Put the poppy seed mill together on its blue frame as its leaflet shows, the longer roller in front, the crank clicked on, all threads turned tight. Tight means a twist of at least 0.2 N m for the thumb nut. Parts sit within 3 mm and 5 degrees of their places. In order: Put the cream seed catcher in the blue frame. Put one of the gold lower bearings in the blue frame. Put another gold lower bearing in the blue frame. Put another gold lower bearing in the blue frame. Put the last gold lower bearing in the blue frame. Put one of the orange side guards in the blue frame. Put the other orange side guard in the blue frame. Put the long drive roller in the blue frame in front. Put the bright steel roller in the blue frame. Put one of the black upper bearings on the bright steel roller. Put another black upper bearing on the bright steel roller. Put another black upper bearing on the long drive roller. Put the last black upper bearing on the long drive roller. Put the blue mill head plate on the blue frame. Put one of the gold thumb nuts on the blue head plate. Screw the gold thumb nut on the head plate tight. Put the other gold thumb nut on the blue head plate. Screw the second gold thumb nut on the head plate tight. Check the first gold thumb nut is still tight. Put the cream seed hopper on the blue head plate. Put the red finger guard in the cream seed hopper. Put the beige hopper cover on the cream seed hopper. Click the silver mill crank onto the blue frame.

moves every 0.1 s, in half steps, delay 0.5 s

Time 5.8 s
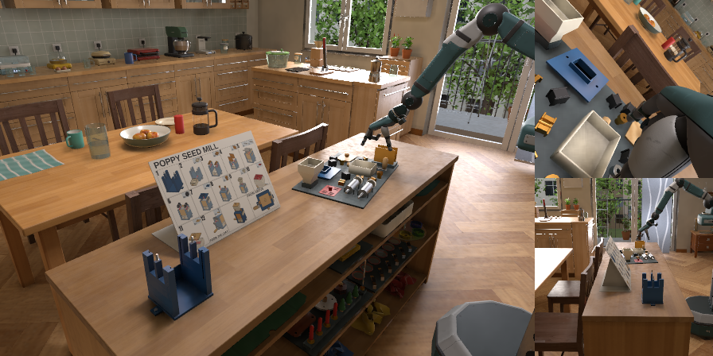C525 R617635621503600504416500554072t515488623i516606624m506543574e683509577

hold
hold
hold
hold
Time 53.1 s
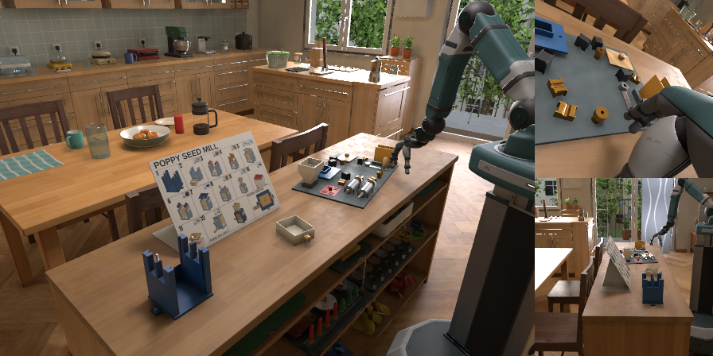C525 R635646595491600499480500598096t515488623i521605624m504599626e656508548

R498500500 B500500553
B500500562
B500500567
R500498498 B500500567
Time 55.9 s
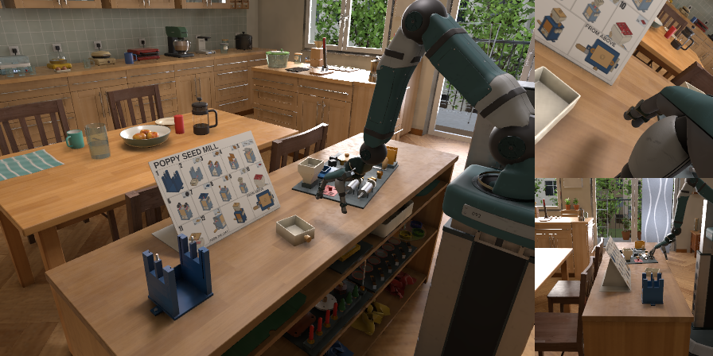C525 R551646514493600495444500583096t515488623i521605624m504606625e588508478

B514500500
hold
hold
R502504502t500504501i500498501m500498500 B500500500
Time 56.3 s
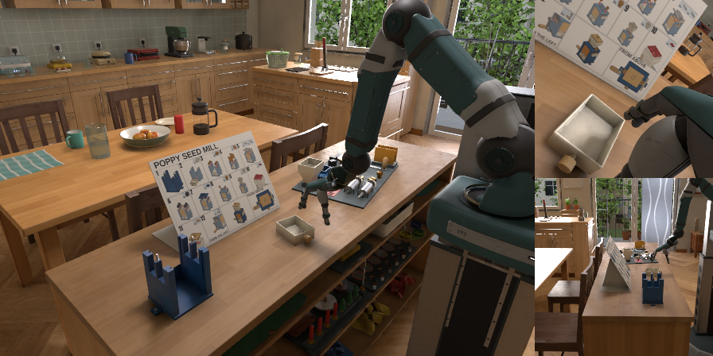C525 R536646497493600495444500583096t515488623i521605624m504606625e573508462

R500510502t500516501i500488501m500488500
hold
Rt500512500i500489500m500489500
Rt500511500i500490500m500488500
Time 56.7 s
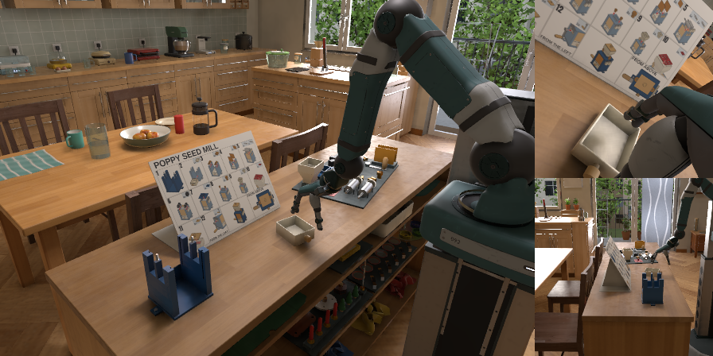C525 R531646492493600495443500582096t515488623i521605624m504606625e569508457

Rt500514500i500489500m500488500
Rt500513500i500489500m500488500
Rt500510500i500489500m500488500
Rt500502500i500495500m500495500
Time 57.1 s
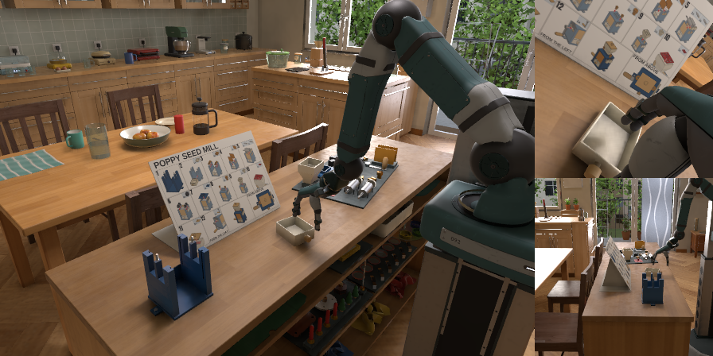C525 R531647493493600495444500583079t515501625i521594626m504597625e568509458

Rt500502500i500494500m500494500
Rt500502499i500496499m500498499
Rt501516497i500488498m500494499
Rt500505499i500496499m500498499
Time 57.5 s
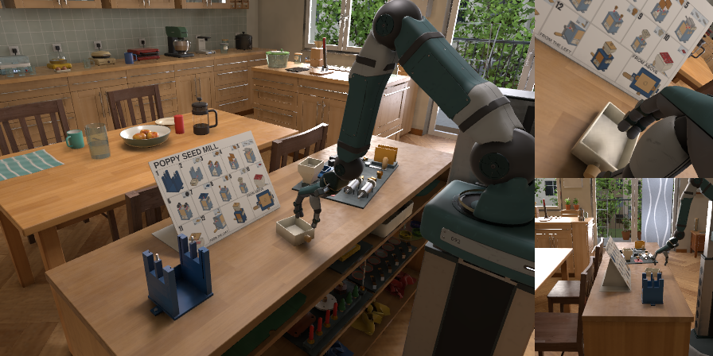C525 R531647493493600495444500583051t515516624i521582626m504582626e568509458

Rt500497501i500502501m500500501
Rm500501501
hold
hold
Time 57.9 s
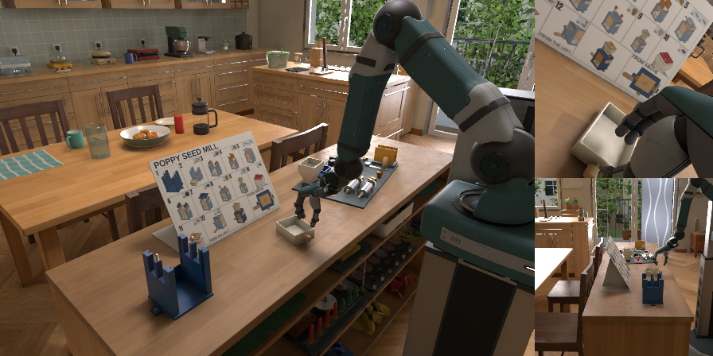C525 R531647493493600495444500583038t515520624i521573625m504574625e568509458

R502524498
R502548498500502500500
R500556498
R498550498
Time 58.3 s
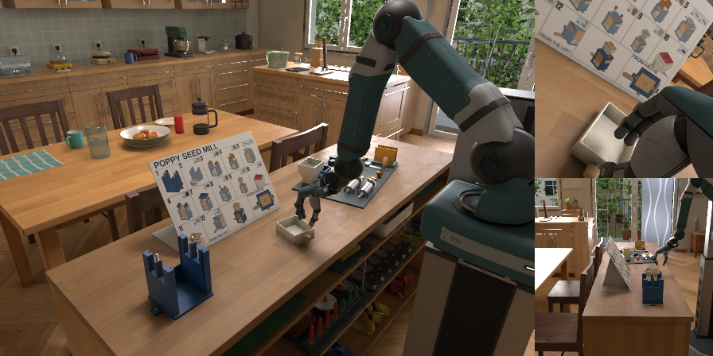C525 R531647493493600495444500583034t515523624i521571626m504573626e568509458

R498540498500500500500
R500530498
R500516500
hold
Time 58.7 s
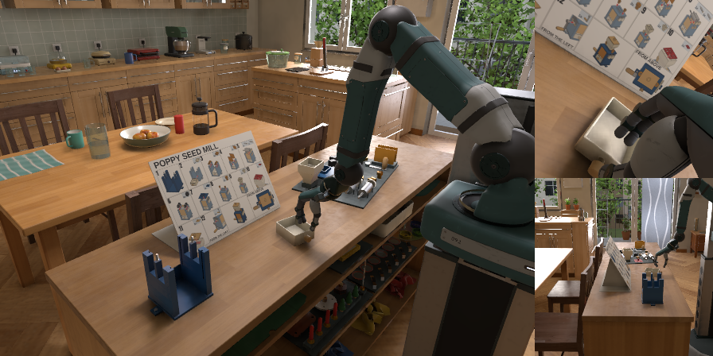C525 R532652492493600495444500583036t515522624i521572626m504573626e566513461

hold
Rt500506500i500494500m500494500
hold
Rt500506500i500493500m500494500
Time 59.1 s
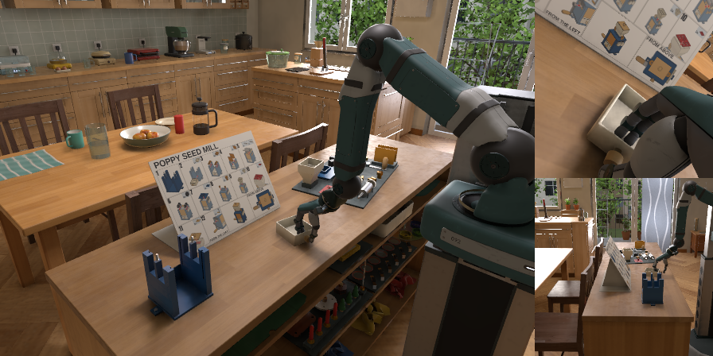C525 R531661492492600495444500583036t515522624i521572626m504573626e562522464

Rt500505500i500493500m500494500
Rt500505500i500493500m500494500
Rt500499500i500498500m500494500
Rt500504499i500496499m500499499
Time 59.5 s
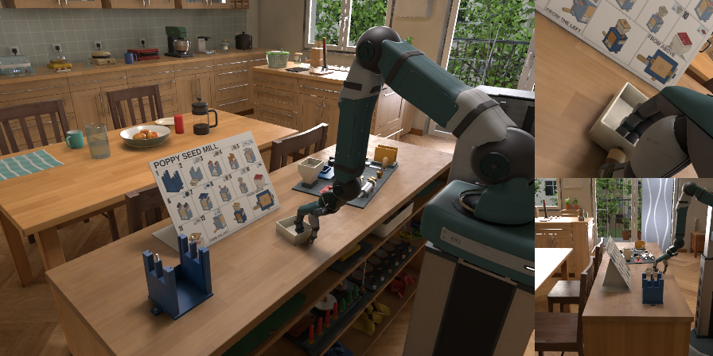C525 R531662492492600495444500583030t515524625i521569626m504569626e562522465

Rt501511497i500493497m500498498
Rt501518495i500490497m500497498
Rt501518495i500489496m500496498
R498494500m500495498
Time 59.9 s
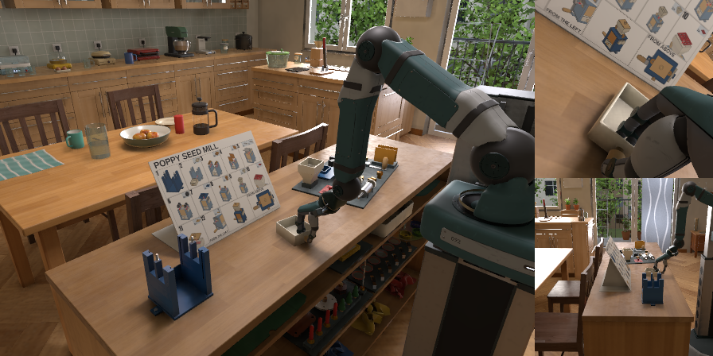C525 R531662492492600495444500583020t515528625i521563626m504563626e562522465

R498474500i499488496
R500452500
R500434500
R500418498
R500398500
